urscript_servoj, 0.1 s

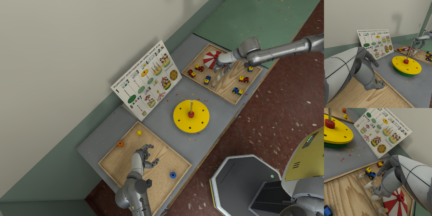R joints 26 67 -47 113 49 -42 24, 605 -330 102, 4 3 -100, 87 49 5, 24, tips 14 23 134, 16 79 136, 7 47 80, -11 43 71. L joints 18 70 -26 105 116 -41 -8, 568 313 173, -15 -64 -75, -89 41 -18, 31, tips 13 -18 134, 17 -84 135, 7 -47 80, -11 -44 71. Torso joints 822. Base. Camera 340 355 1013, 38 -27 -89, -75 -65 -13
servoj([0.4517, 1.1739, -0.8116, 1.9669, 0.8511, -0.7324, 0.4247]) # right
rq_move(196) # right
set_thumb([0.014, 0.023, 0.134]) # right
set_index([0.016, 0.079, 0.136]) # right
set_middle([0.007, 0.047, 0.080]) # right
set_ring([-0.011, 0.043, 0.071]) # right
servoj([0.3220, 1.2247, -0.4549, 1.8395, 2.0166, -0.7200, -0.1358]) # left
rq_move(178) # left
set_thumb([0.013, -0.018, 0.134]) # left
set_index([0.017, -0.084, 0.135]) # left
set_middle([0.007, -0.047, 0.080]) # left
set_ring([-0.011, -0.044, 0.071]) # left
set_torso([0.822])
set_base([0.000, 0.000, 0.0000])

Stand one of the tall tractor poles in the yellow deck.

servoj([0.4496, 1.1704, -0.8129, 1.9629, 0.8480, -0.7299, 0.4232]) # right
rq_move(197) # right
set_thumb([0.014, 0.024, 0.134]) # right
set_index([0.016, 0.077, 0.136]) # right
set_middle([0.007, 0.047, 0.081]) # right
servoj([0.3228, 1.2243, -0.4558, 1.8394, 2.0155, -0.7208, -0.1339]) # left
rq_move(177) # left
set_thumb([0.014, -0.018, 0.134]) # left
set_index([0.017, -0.084, 0.136]) # left
set_base([0.000, 0.000, -0.0001])
